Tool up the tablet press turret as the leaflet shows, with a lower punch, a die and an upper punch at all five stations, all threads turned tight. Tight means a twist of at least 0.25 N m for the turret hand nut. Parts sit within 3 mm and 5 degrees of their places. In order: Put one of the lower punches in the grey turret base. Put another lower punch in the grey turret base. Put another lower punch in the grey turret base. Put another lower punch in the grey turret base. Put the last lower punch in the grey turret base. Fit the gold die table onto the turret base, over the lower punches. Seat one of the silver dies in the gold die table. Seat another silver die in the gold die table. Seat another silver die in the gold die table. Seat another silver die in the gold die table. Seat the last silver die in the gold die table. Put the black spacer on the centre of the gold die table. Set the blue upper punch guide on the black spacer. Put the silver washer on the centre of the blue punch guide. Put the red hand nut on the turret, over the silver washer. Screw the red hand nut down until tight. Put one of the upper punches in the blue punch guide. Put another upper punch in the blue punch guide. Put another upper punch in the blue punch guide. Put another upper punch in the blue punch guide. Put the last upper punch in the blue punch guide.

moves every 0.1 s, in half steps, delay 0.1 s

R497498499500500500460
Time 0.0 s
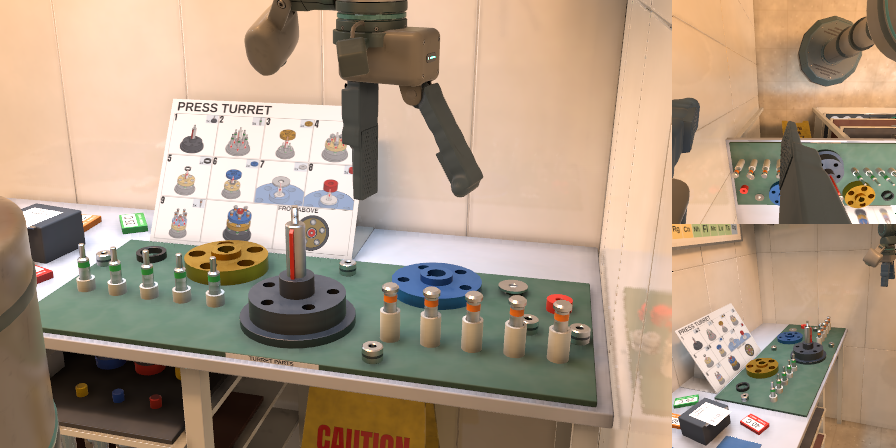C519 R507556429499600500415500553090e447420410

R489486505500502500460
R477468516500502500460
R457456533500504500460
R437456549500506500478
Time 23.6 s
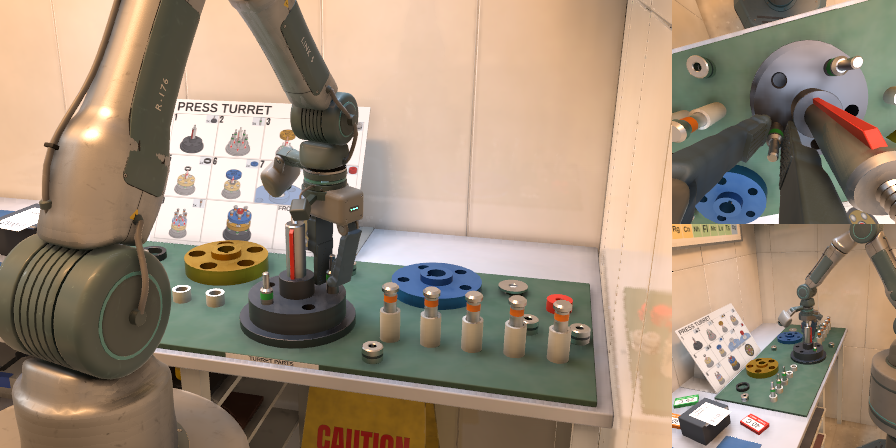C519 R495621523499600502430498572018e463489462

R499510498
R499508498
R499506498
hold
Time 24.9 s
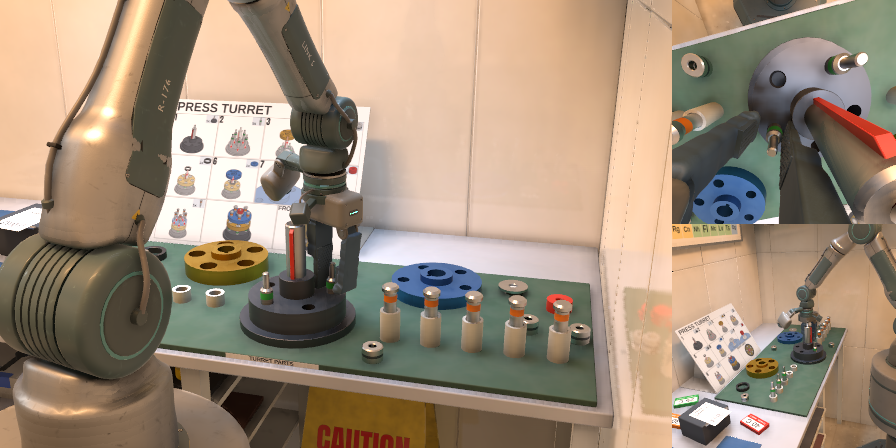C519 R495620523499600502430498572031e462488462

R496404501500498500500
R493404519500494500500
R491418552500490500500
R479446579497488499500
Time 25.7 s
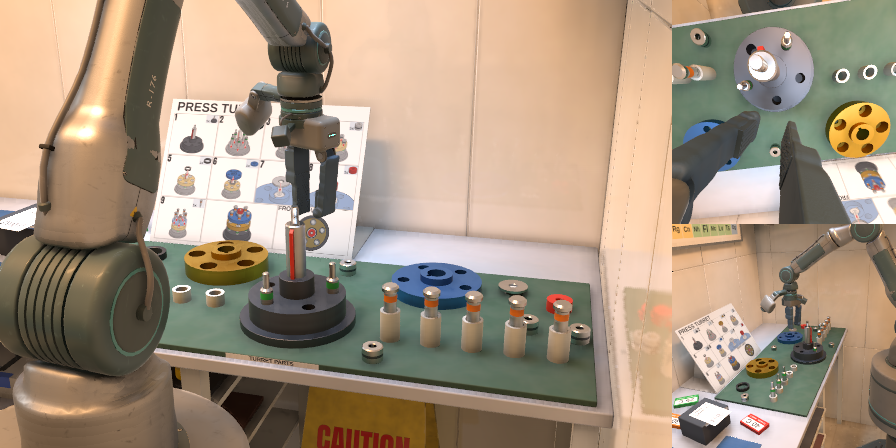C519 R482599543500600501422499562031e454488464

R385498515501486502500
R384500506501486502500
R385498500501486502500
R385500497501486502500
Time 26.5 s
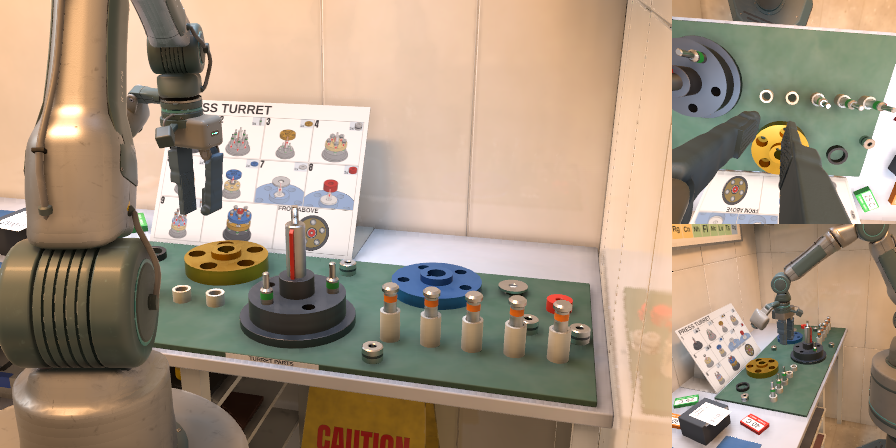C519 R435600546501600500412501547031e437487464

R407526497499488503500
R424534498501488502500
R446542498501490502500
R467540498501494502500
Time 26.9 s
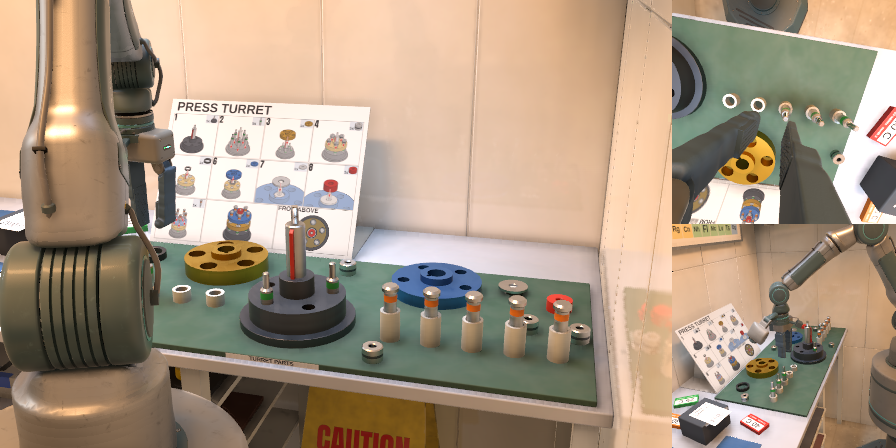C519 R419607546501600500408501539031e430489468

R484532498499496503500
R494520499
R501508497
R501500497
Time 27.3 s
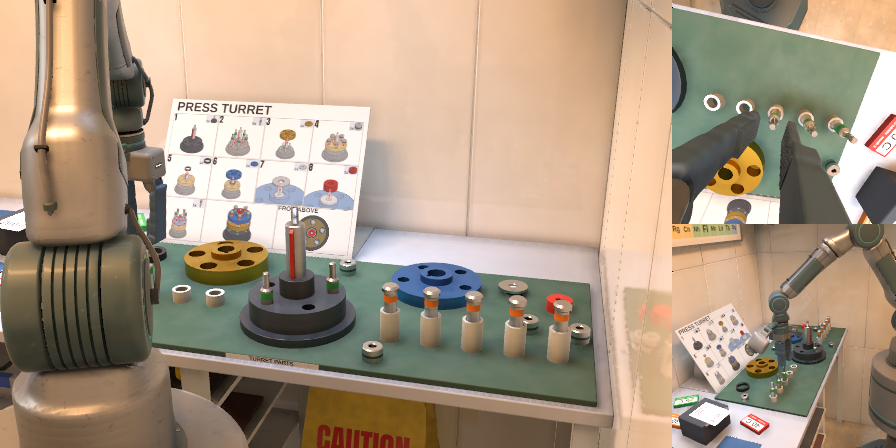C519 R417613546500600500407500538031e429491471

hold
hold
R501498497
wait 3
R502510496
R504532495502498499500
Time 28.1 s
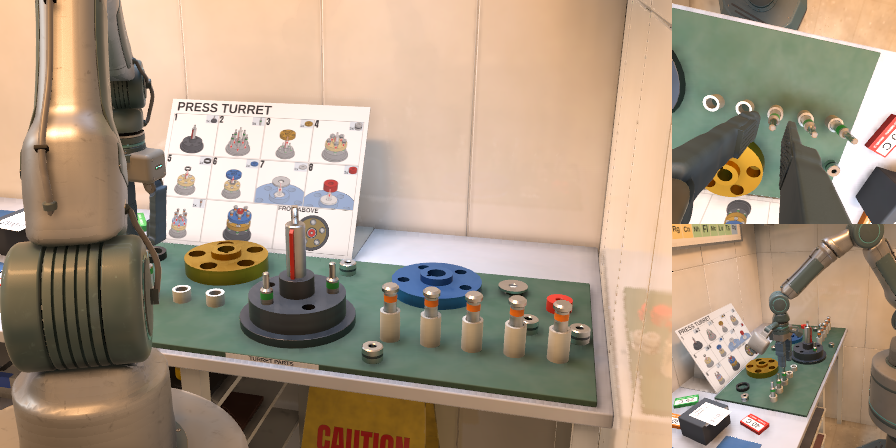C519 R417613546500600500407500538031e429491471

R504550495
R502554496
R501546497
R501534497
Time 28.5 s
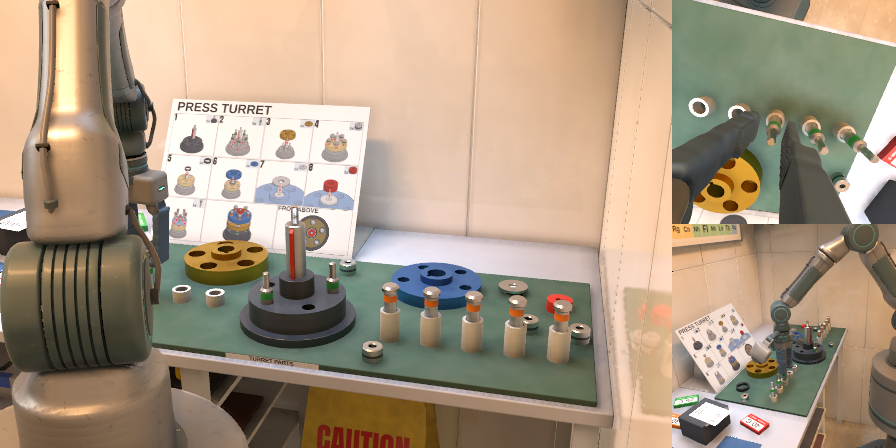C519 R418624546500600500407500537031e429494476

R502520496500500500493
R507508496
R507500496502500499479
hold
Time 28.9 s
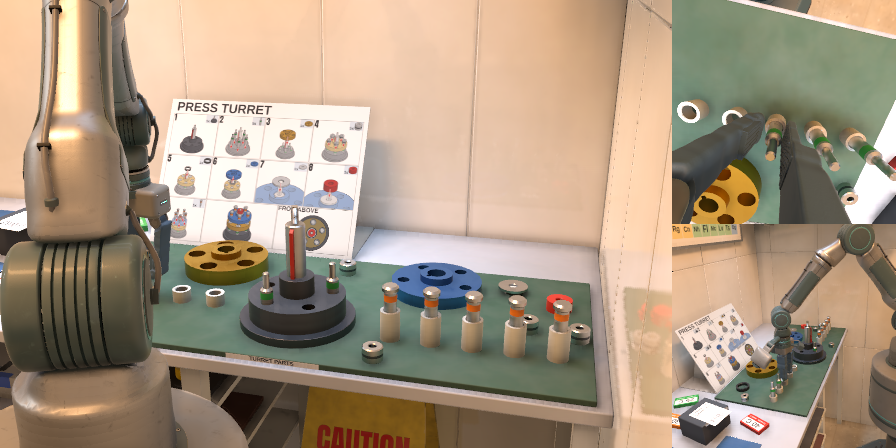C519 R418627545500600500407500537018e429495478

hold
hold
R502496499
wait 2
R501492497500500500500
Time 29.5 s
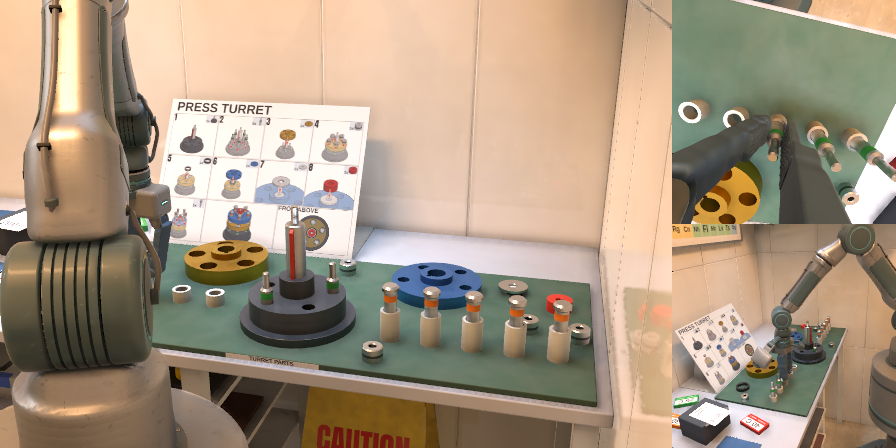C519 R418627545500600500407500537018e429495477

R501470497
R502444496
R513420484
R529416468
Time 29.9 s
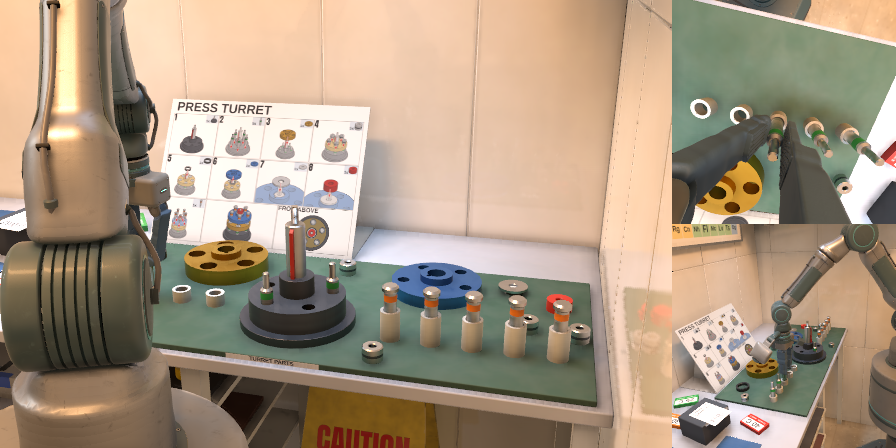C519 R419618545500600501407500537018e430491472

R553432446
R568458428
R578480419
R579492416
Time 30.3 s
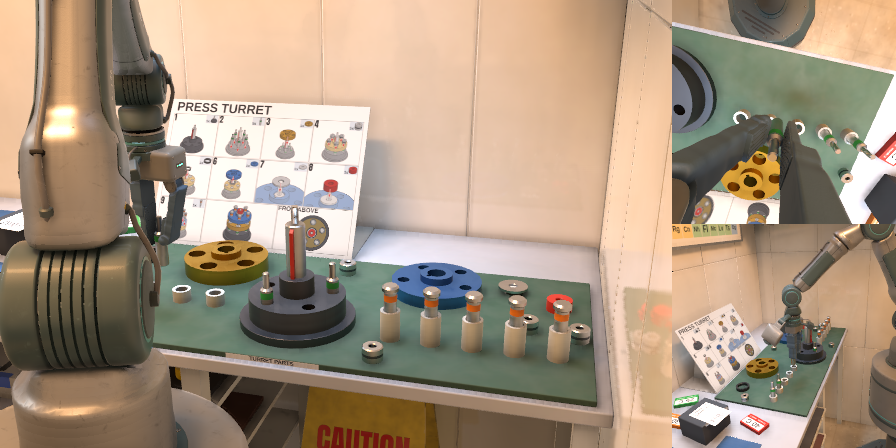C519 R431608532500600501407499537018e436483457

R580498415
R581498417
R583498416
R581498417
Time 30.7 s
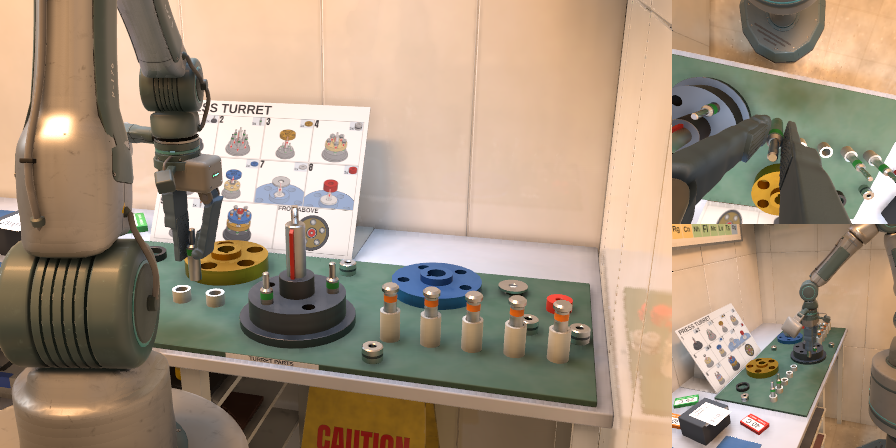C519 R447608515499600501407499537018e441479444

R585500419
R590498425499502498500
R598498444
R602498465
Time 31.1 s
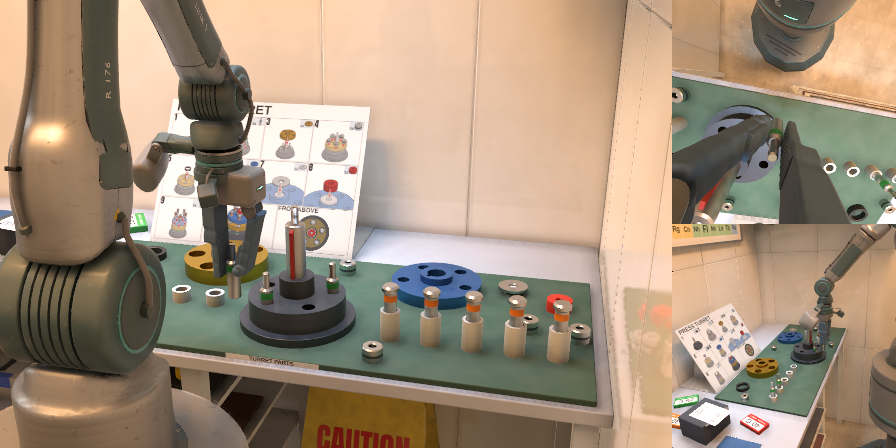C519 R465608501499600501407498537018e444477435

R594500500499500498500
R581502528
R564504541
R550510539
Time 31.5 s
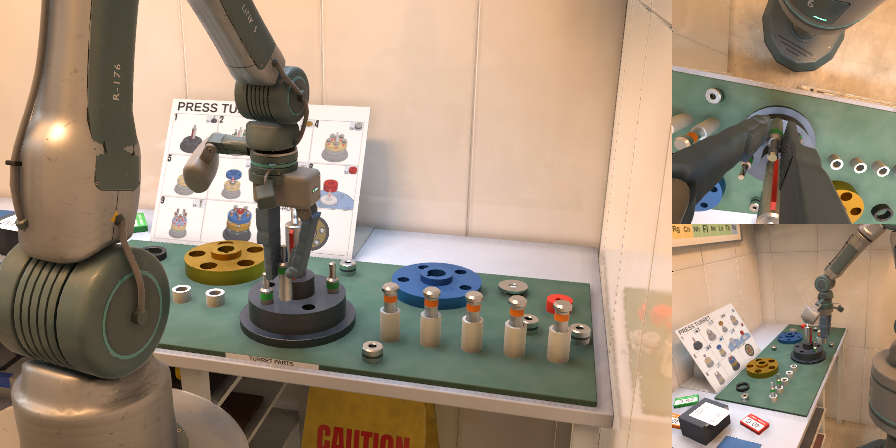C519 R481609504499600501407498537018e450479441

R532514527
R518516517
R507510507
hold
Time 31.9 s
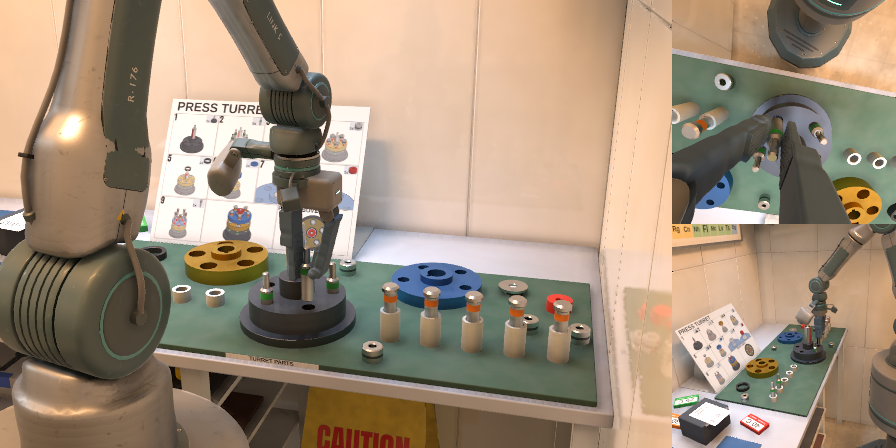C519 R486612508499600501407499537018e454481447

hold
hold
hold
R499500498
R499504498
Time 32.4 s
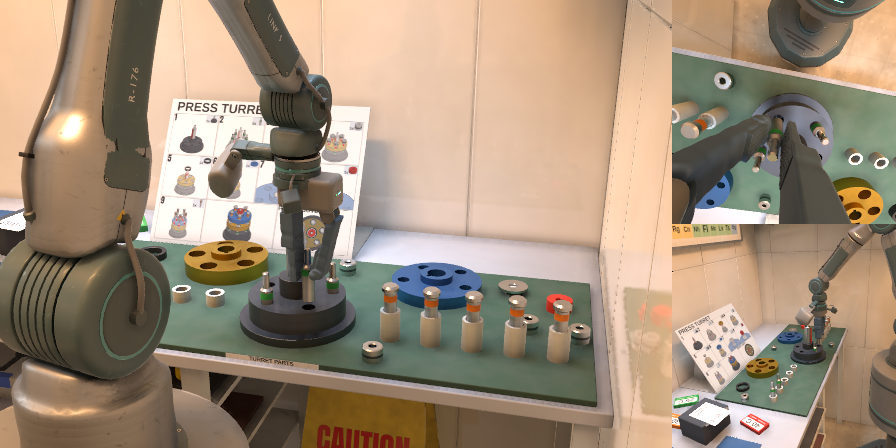C519 R486612508499600501407499537018e454481447

R498508497
R498510497
R499510498
R500508500
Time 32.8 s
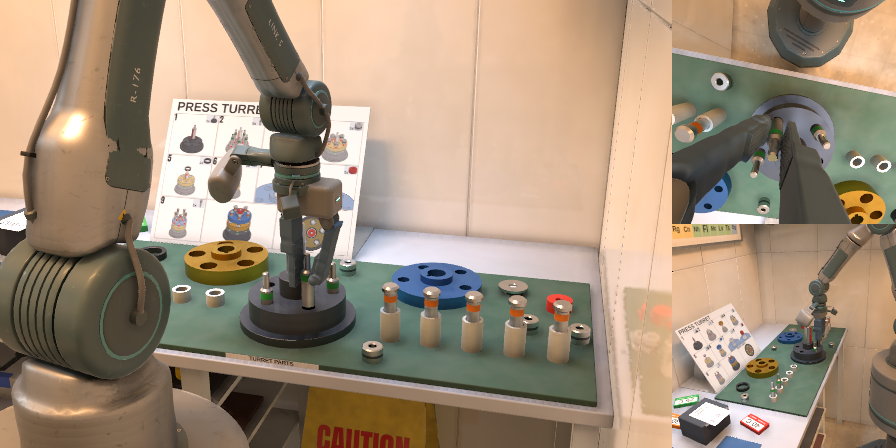C519 R486615508499600501407499537018e455482449

R500508500
R499508498
R499510498
R499510498
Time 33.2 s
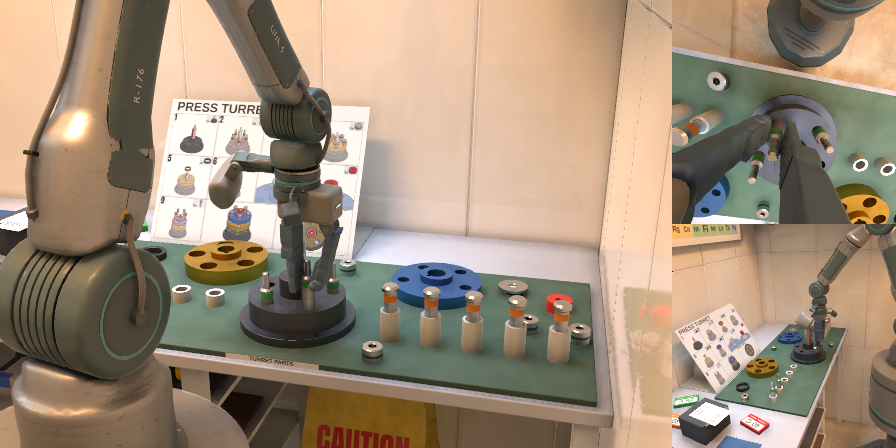C519 R486617508499600501407499537018e456482450

R501510497
R501510497
R499508498
R499508498
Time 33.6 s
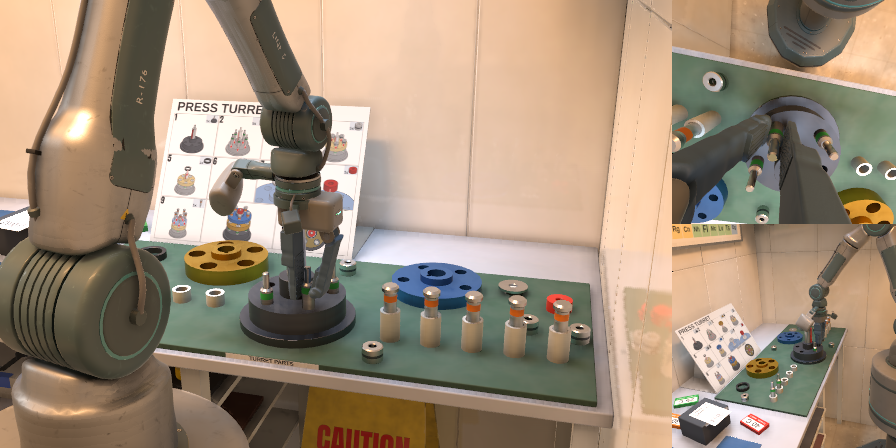C519 R486620508499600501407499537018e456483452

R499510498
R499510498
R499510498
R499508498
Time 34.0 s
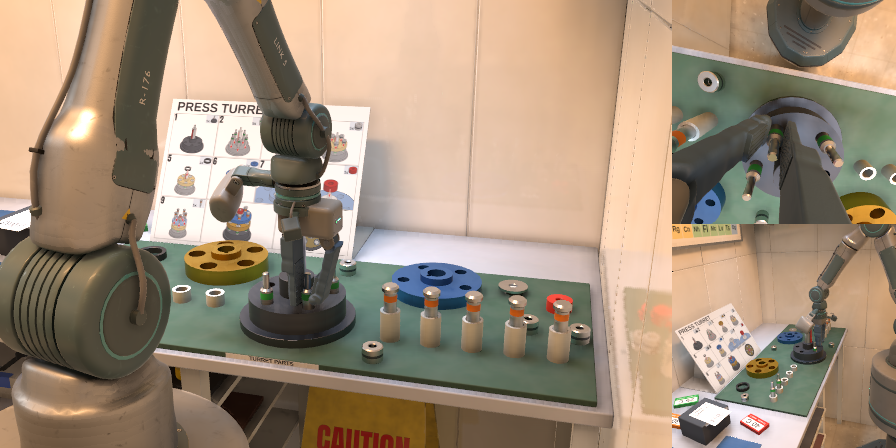C519 R486622508499600501407499537018e457484454

R500508500
R500504500
hold
hold
R499500498500500500513
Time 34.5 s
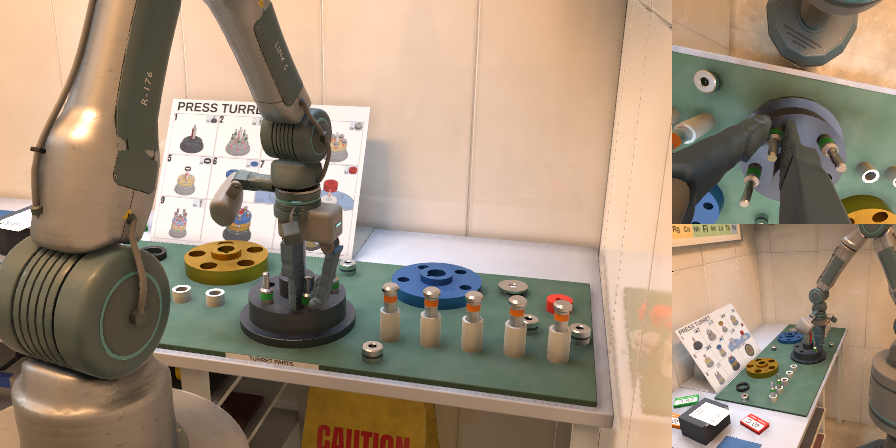C519 R486623508499600501407499537018e458484455

R499498498
R497496499
R496494498
R496480498
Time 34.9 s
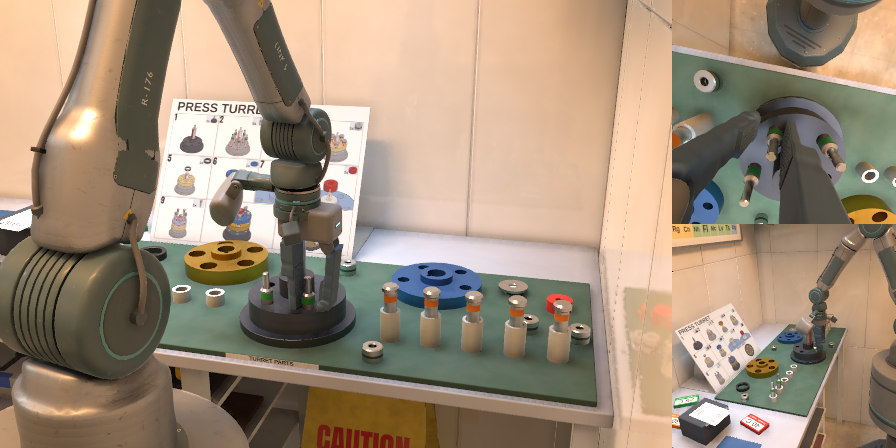C519 R486623508499600501407499537031e458484454

R497458499
R497428499
R495408496500498500500
R474412493500492500500
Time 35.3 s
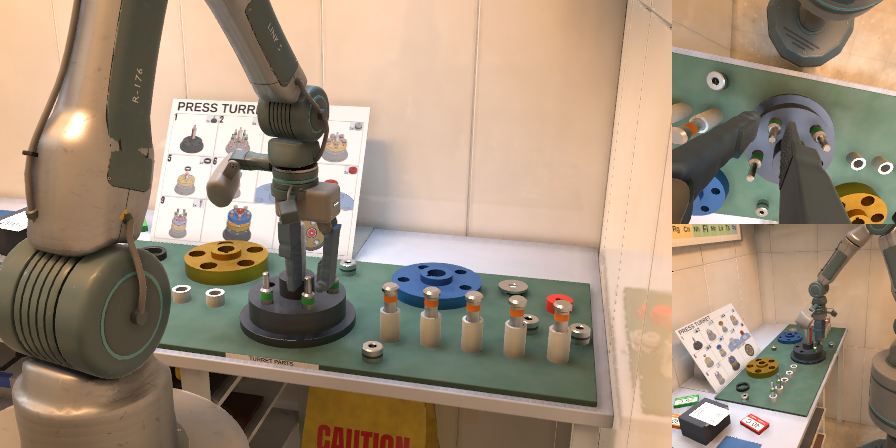C519 R485611508500600501407499537031e453481446

R440438490500486500500
R409468501498482501500
R398486520498480501500
R395496541498478501500
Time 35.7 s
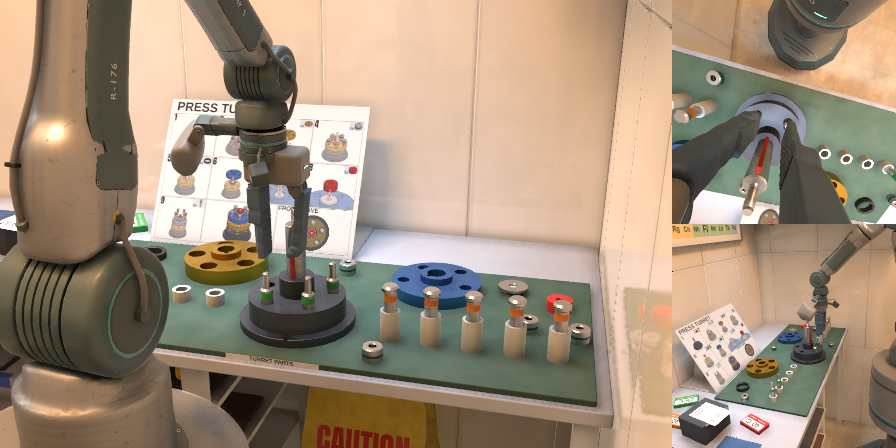C519 R470602509500600501404500526031e445478438

R396500550501478502500
R397500555501480502500
R400498555501480502500
R399498558499480503500
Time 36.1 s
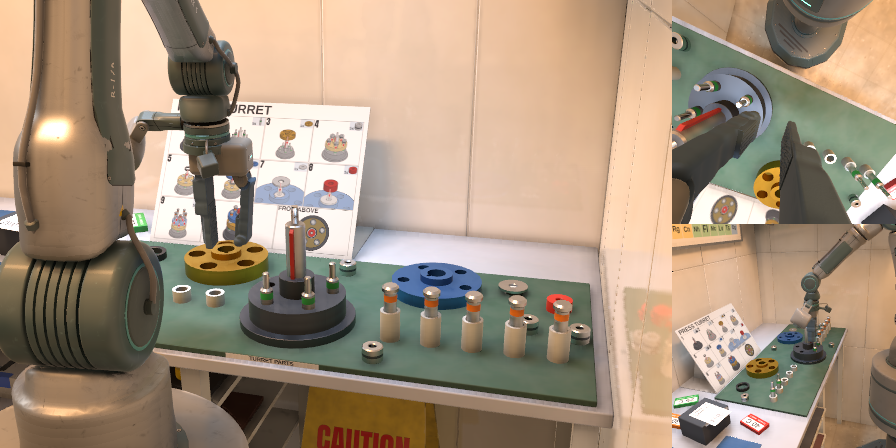C519 R450602520501600500401501512031e441479445

R399498558499480503500
R401500557499480503500
R401502557501480502500
R401506557501478502500
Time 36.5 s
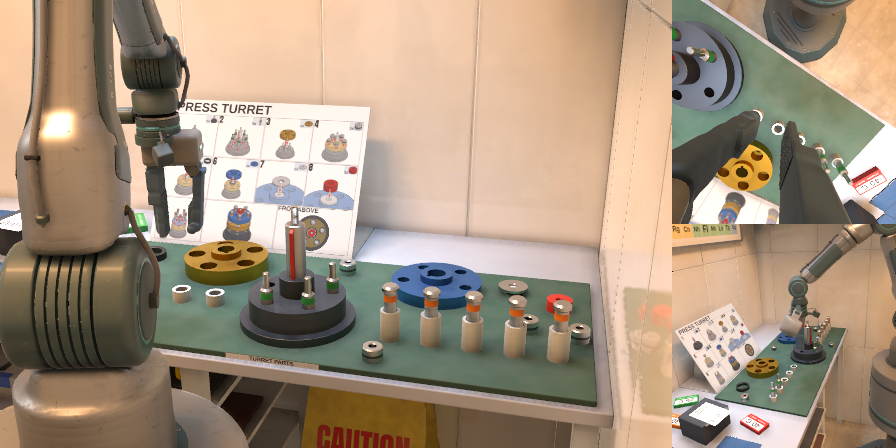C519 R430602532501600500400501498031e435482454

R401508557501478502500
R407512552501480502500
R416518547501482502500
R430524540501484502500
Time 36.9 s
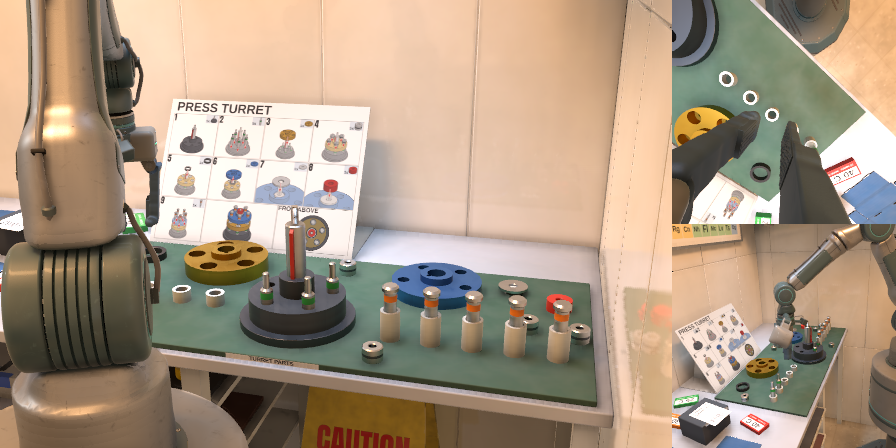C519 R412605543501600500401501484031e428488465

R446530531501488502500
R464530522502490503500
R479528512502492503500
R491518504501496502500
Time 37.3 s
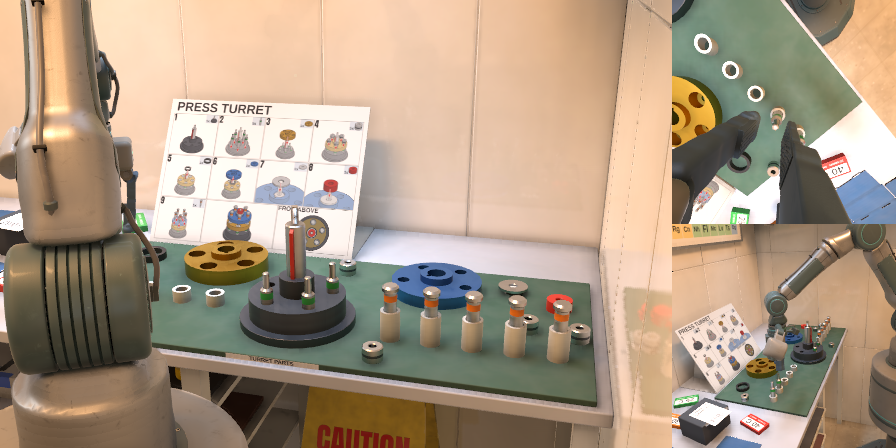C519 R404611548500600500403500477031e424492472

R497508499
hold
hold
hold
hold
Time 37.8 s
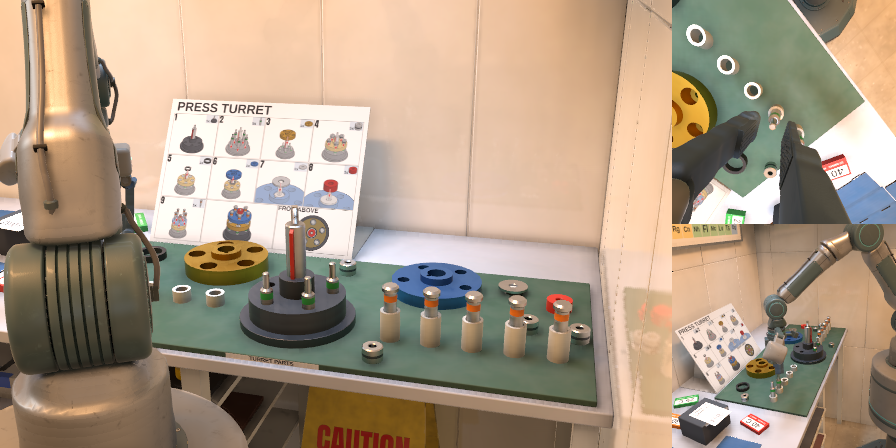C519 R403613548500600500403500476031e423493473

R503510498
R505534497
R507552496
R504556495
R502546496
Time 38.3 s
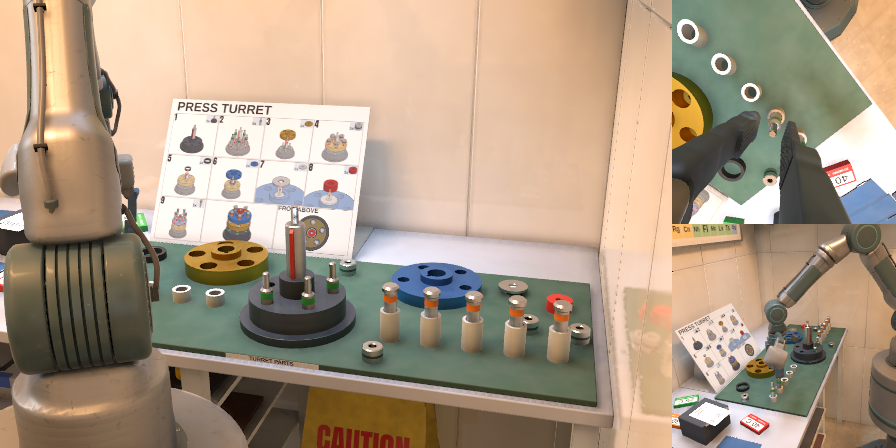C519 R404620548500600500403500476031e422496477

R499534498501500502500
R502520499501500502493
R506508498
R507500500500500500479
